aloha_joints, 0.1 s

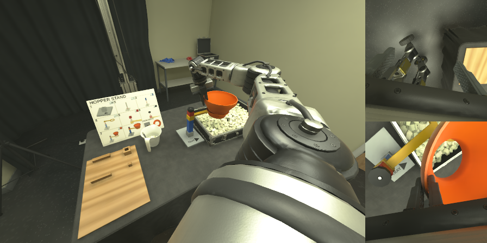R joints 93 79 -95 67 -103 99 34, 361 -631 282, -22 -20 -96, -70 -65 30, 10. L joints 93 77 -86 135 95 -94 107, 303 274 306, 0 0 -100, 75 -66 0, 110. Torso joints 471. Base. Camera 92 -69 617, 48 -63 -61, -80 -61 0
[1.622, 1.347, -1.499, 2.361, 1.664, -1.648, 1.873, 1.00, 1.630, 1.371, -1.659, 1.164, -1.796, 1.720, 0.602, 0.09, 0.471, 0.000, 0.000, 0.000]

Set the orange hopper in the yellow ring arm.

[1.622, 1.347, -1.499, 2.361, 1.664, -1.648, 1.873, 1.00, 1.638, 1.396, -1.643, 1.051, -1.864, 1.604, 0.137, 0.00, 0.471, 0.000, 0.000, 0.000]
